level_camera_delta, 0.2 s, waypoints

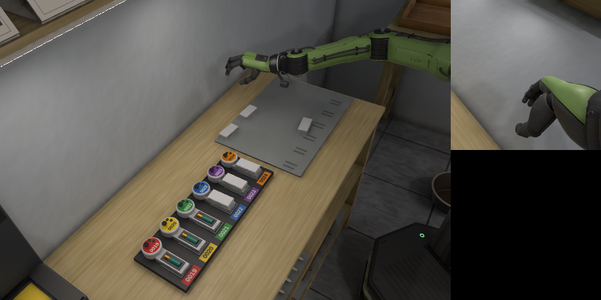R -3 756 1148, -63 73 26, -73 -67 14, 46, tips 15 16 124, 23 77 126, 6 78 126, -10 40 66. Base. Camera 918, -4 70 72, 100 5 0

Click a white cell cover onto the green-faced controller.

R483551492475544481501t500500500m501501500r500500500 B500500500
